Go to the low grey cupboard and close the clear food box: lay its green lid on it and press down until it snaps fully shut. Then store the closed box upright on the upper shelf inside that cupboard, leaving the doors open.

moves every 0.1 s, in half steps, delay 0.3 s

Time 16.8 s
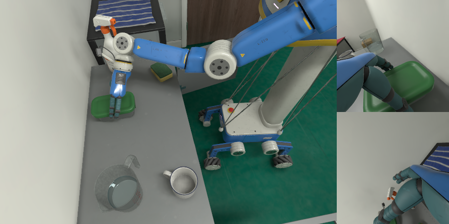C556 R489562462460503409413530539096t515488623i521606624m504606625e569623521 L436651361460591490485504599096t516518620i521394624m504392624e533613370

hold
hold
hold
Lt501500500
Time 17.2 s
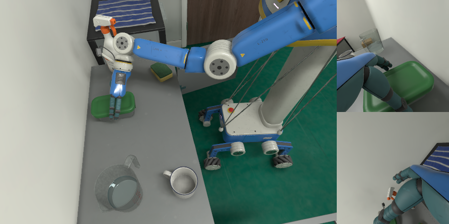C556 R489562462460503409413530539096t515488623i521606624m504606625e569623521 L436651361460591490485504599096t515515621i521391623m504391624e533613370

Lt500501500
hold
hold
L502496499
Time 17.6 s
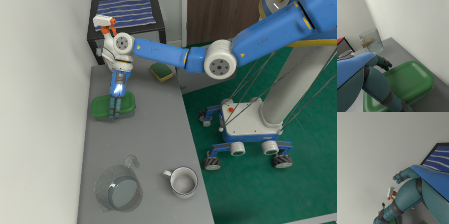C556 R489562462460503409413530539096t515488623i521606624m504606625e569623521 L436651361460591490485504599096t515515622i521391623m504391624e533613370

L503496501t500499500
L501494502
L501494502
L501488502
L502482499499500498500
L498474497499498496500
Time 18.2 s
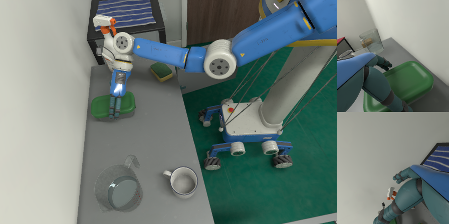C556 R489562462460503409413530539096t515488623i521606624m504606625e569623521 L436651361460591490485504599096t515515622i521391623m504391624e533612371

L495470493500496490500
L494474495500494490500
L494480495499494491500
hold
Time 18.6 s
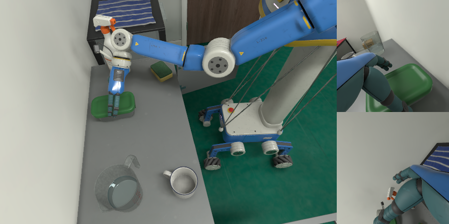C556 R489562462460503409413530539096t515488623i521606624m504606625e569623521 L435647361463592489484505599096t515515622i521391623m504391624e531609371

L501494497501500497500
hold
L503496498
hold
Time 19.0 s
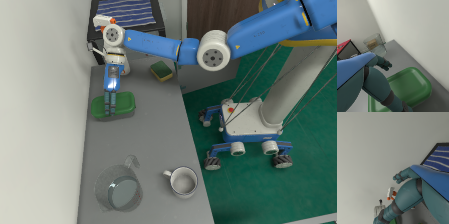C556 R489562463460503409413530539096t515488623i521606624m504606625e569623521 L434645360467594488482507598096t515515622i521391623m504391624e527605372

Lt500489503i500511503m500512502
Li500512503
Li500509502m500510501
Lt500494501i500512501m500511500
Lt500488500i500512500m500511500
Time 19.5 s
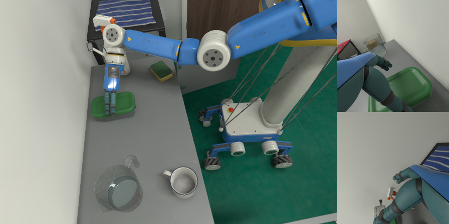C556 R489562462460503409413530539096t515488623i521606624m504606625e569623521 L435645360468594488482506598096t515510623i521397624m504397625e528605372

Lt500489500i500511500m500512500
Lt500490500i500508500m500505500
Lt500497500i500504500m500505500
Lt500497500i500503500m500504500
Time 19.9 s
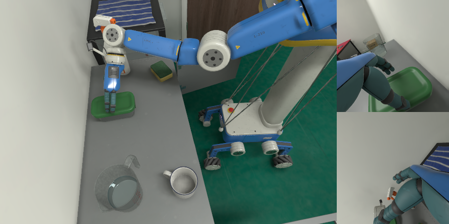C556 R489562462460503409413530539096t515488623i521606624m504606625e569623521 L435645360468594488482506598075t515500625i521410626m504409626e528605372

Lt500497500
hold
Li500501500m500502500
Lt500491499i500507499m500504499
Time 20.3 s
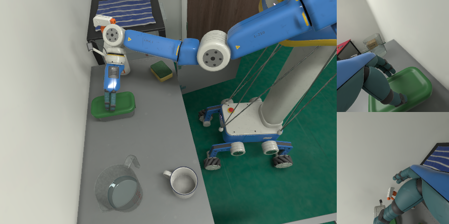C556 R489562462460503409413530539096t515488623i521606624m504606625e569623521 L435645360468594488482506598058t515491625i521418626m504418626e528605372

Lt500497500i500502500m500501500
Lt500501500i501499500m500499500
L502498499t500503500
L503500498t500502500
Li500499500m500499500
